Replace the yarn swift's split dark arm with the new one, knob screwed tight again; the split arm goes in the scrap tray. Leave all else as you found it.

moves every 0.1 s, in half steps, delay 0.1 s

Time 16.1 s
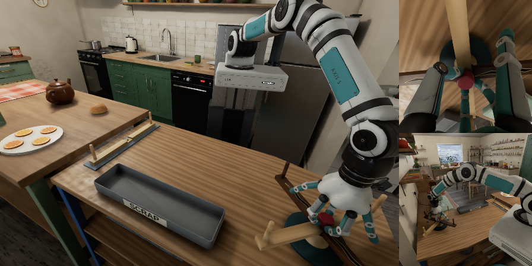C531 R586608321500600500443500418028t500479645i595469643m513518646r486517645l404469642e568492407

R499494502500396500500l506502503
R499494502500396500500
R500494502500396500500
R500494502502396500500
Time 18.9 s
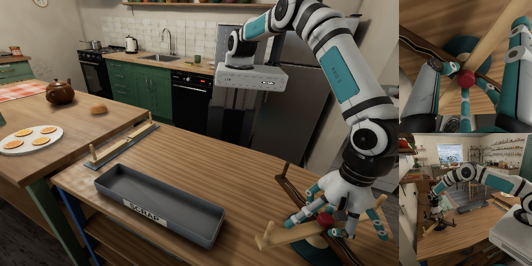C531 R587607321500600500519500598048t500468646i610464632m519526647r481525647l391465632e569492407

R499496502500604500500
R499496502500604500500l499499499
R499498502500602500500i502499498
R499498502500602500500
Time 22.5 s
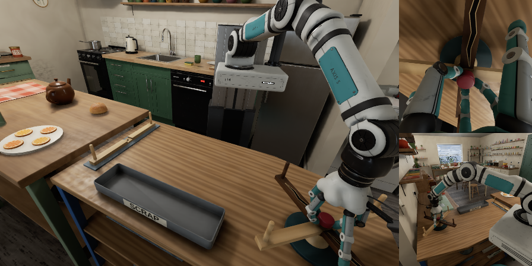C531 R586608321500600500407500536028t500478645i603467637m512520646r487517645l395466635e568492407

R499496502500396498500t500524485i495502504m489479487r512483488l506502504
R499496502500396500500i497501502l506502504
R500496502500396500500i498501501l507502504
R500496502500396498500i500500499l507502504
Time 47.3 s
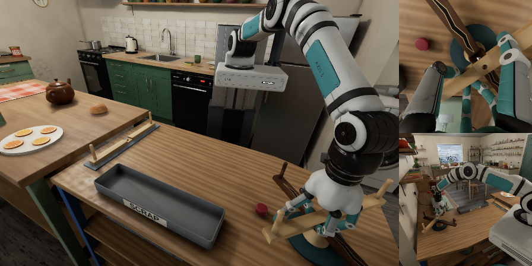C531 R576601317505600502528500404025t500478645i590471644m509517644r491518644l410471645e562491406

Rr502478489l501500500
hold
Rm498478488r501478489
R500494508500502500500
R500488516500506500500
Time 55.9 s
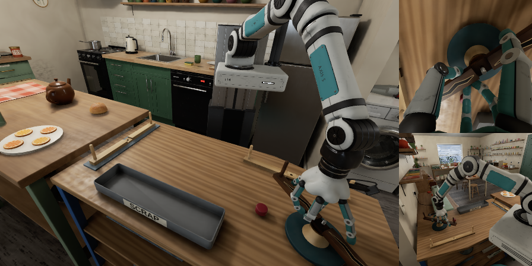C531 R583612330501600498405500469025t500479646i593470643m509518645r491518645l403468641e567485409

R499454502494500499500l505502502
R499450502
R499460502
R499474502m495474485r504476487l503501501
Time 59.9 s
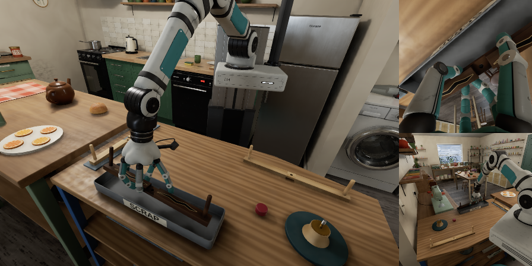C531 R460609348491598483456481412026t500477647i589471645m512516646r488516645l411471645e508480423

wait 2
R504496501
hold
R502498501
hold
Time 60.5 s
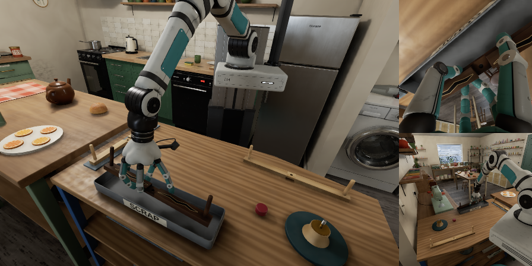C531 R461609348491598483456481412027t500477647i589471645m513516646r487516645l411471645e509480423

hold
R502508501500498500500
R502522501
R500538502
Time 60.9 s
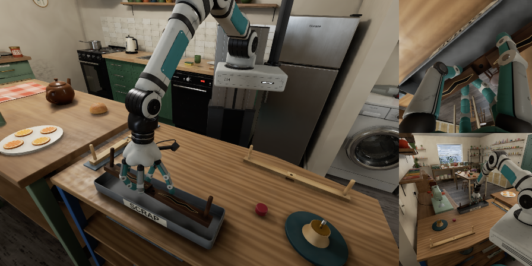C531 R461611348491598483457481412027t500477647i589471645m513516646r487516645l411471645e508482422

R500548502500498500500
R500546502
R502536501t500527484m500480491r497483494
R500522502t500510496m500494498r500495499
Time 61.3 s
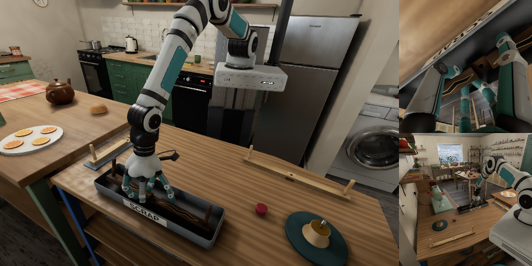C531 R461621348491598483457481412027t500477647i589471645m513516646r487516645l411471645e507488420

R500510502t500499500m501500500r500500499
R500504502m501500500r500500499
Rt500500499m501500500
Rt500500499m501500499r499500499
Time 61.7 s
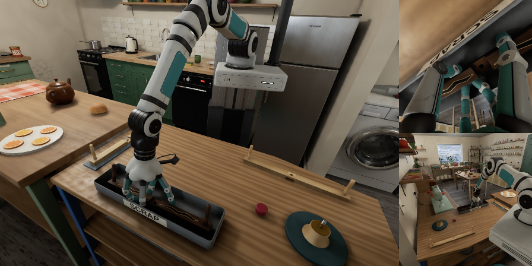C531 R461623347491598483457481412030t500474647i589471645m513518647r487518646l411471645e506490419

Rt500498500i503499499m503503500r497502500l497499499
Rt500496499m504504499r496504500
Rt500496500i502499499m504504500
Rt500496500m504505501r496505501
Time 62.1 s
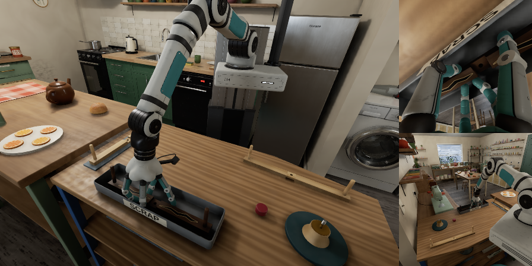C531 R461623347491598483457481412032t500474646i592470644m515518645r485517644l408470644e506490419

Rt500495500r497506501
R500498502t500495501m503506502r497506502
R500492502t500494501m503506502r497507502
R500484502t500494502m503506502
R500466502t500498501i520493485m501506501r499506502l479493485
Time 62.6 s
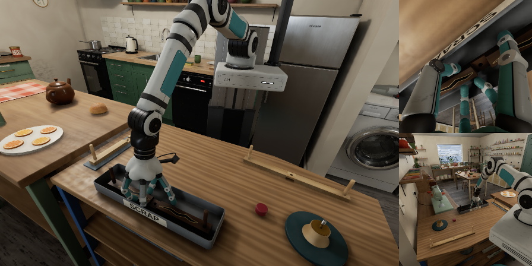C531 R461622348491598484457482411040t500470646i592470644m518521646r483521645l408470644e506490419

R499452506498504500500m500503500r500503501l483494489
R497438513498510499500t500502500m499500500r500500501l485495489
R495432522500516498500i507498494l493498494
R493428532500524498500
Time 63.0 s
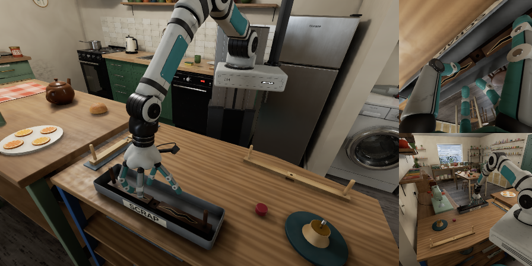C531 R460611349491598483453480414045t500469647i611464631m518525647r482525647l390464632e508482422

R491428539500530498500
R487436548500532498500
R483448558498534499500
R481466566498534499500
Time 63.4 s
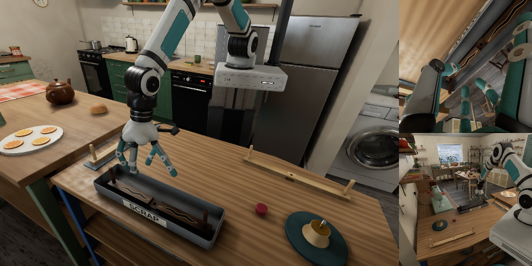C531 R458597359488598484434481427044t500470647i612463629m518524647r482524647l387464629e510470430

R478482573499534496500
R475492578497534497500
R474496582498534499500
R477498584498536499500
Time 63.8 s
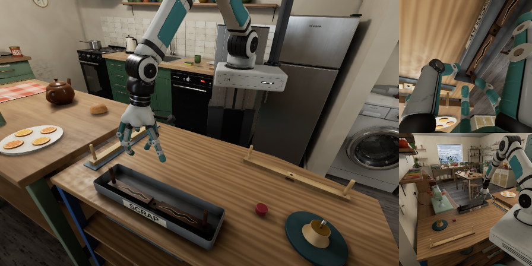C531 R452593375486598485417481448044t500470647i612463629m518524647r482524647l387464629e509462439

R477498584498536499500
R476498582498534500500
R477498584498534500500
R477498584496534499500
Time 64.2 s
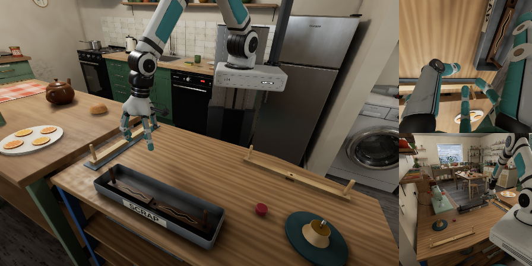C531 R446593395483598487405480476044t500470647i612463629m518524647r482524647l387464629e507456449

R474498582496534499500
R476500582496534499500
R477498584496534499500
R477498584496534501500
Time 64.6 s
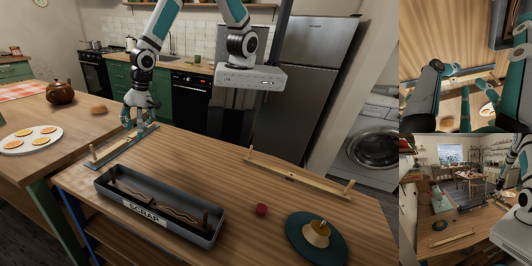C531 R440593411481597488402481499044t500470647i612463629m518524647r482524647l387464629e506454455

R476500582496534501500
R476502582496534499500
R478508579496534499500
R480514573496532501500
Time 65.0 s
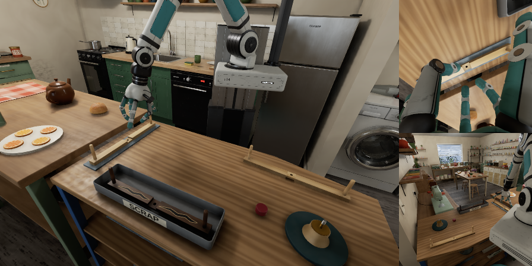C531 R434594431479597490406482528044t500470647i612463629m518524647r482524647l387464629e503452464

R482516564496528501500
R488514546496520501500
R494508528498512500500
R497502513
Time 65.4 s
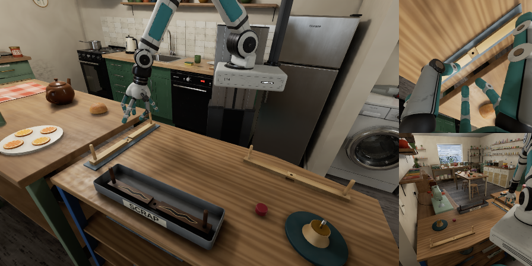C531 R431597441477597491411483543044t500470647i612463629m518524647r482524647l387464629e500453468

R499500504
hold
hold
R500510498501500498500
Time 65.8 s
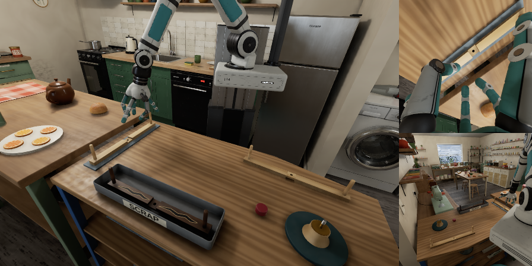C531 R430598442477597491412483544044t500470647i612463629m518524647r482524647l387464629e499453468

R495524497503500493500
R486544495505502485500
R480560492508502480500
R478572493509500477500
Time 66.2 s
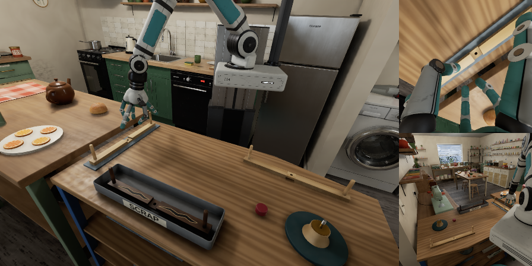C531 R428605441485599494411489544044t500470647i612463629m518524647r482524647l387464629e494458466

R482574492509500479500
R486562495507502486500
R493546497502502491500t500502500m499498500r502498500
R500528500t500506500m497495500r504495500
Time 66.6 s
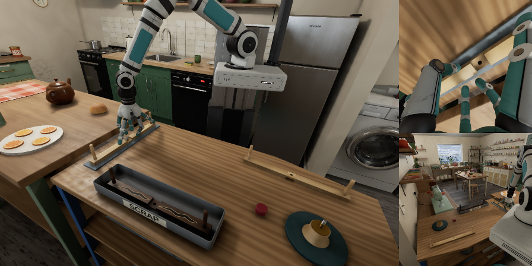C531 R424620439499600500411499545044t500470647i612463629m517524647r482524647l387464629e482474461

R502514501500500500500t500509500m495493500r506493500
Rt500511500m494491500r507491500
Rt500500499m496495500r504495500
R500500502t500507496i500500501m497495497r503494496l501500501
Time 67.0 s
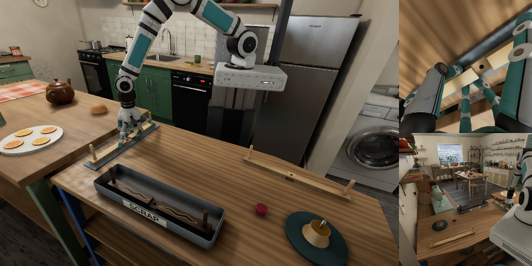C531 R424623439500600500411499545030t500476648i612463629m513519648r487519649l387464629e480478461

Rt500520488i496501504m491487490r509486490l505501504
R502500501t500531481i494502505m487481485r513480485l506502505
Rt500532478i493502506m487479484r514478483l506502505
Rt500531479i494502505m490478486r511477485l506502505
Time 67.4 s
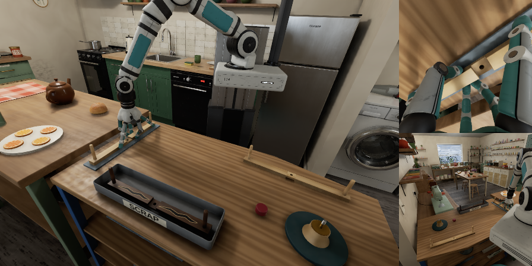C531 R424624440500600500411500545025t500478646i608465633m509517645r491518645l392465633e480478461

Ri494502505m492477486r509477485l506502505
Ri494502505r508476485l506502504
Ri494502504m493477486r507476485l506502504
Ri497501502m494476486l506502504
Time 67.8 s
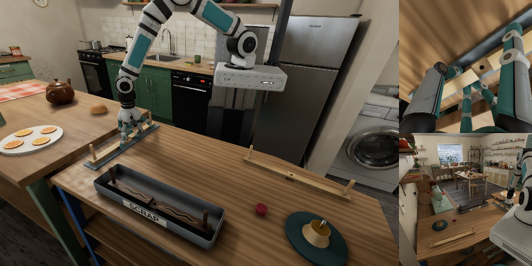C531 R424624440500600500411499545024t500478646i601467639m508518645r492518645l400467639e480478461

R502496501t500530480r506475485l507502504
R502488501l507502504
R502476500
R502460500m495476487r505475486l505502502
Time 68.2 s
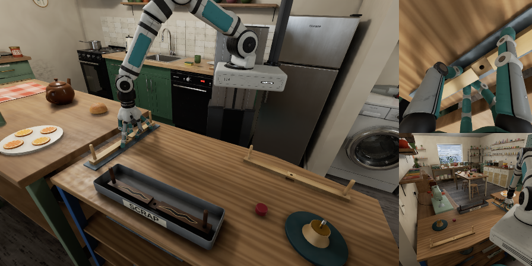C531 R424622440499600500411499545024t500478646i597468642m509517645r492517645l407469643e480477461

R502450501
R502454501m496475486r504475486
R502468501
R502484501m497475486r503475486
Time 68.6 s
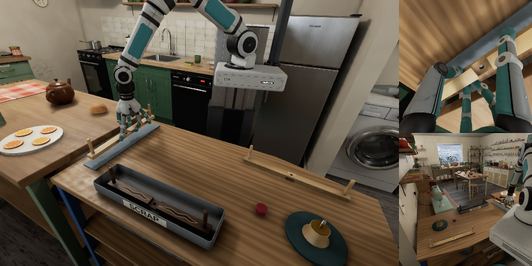C531 R424613440500600501411499545024t500478646i597468642m509517645r491517645l411471645e484471462

hold
Rt500531479m498475487r502475487
hold
R504496499m499475487r501475487
R511490495500498500500
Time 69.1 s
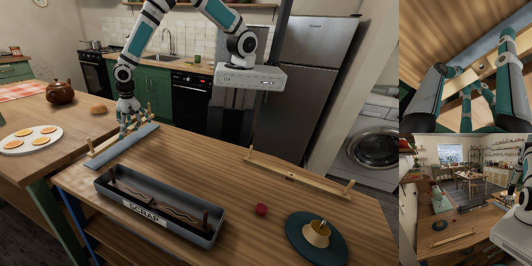C531 R425612439500600501411499545024t500478646i597468642m509517645r491517645l411471645e485470462

R522480487500496500500m500475487r500475487
R541468474498494500500
R557456462498492500500r499475488
R569448455500490500500
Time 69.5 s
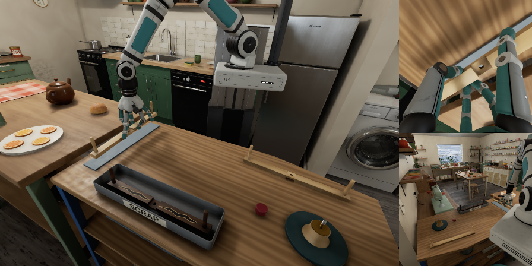C531 R433606434499600500409499541024t500478646i597468642m509517645r491517645l411471645e491464460

R577450451500488500500m501475488r498474488
R580462448498488499500
R584474445498490499500t500531478m502475488r497474488
R587486442498490499500
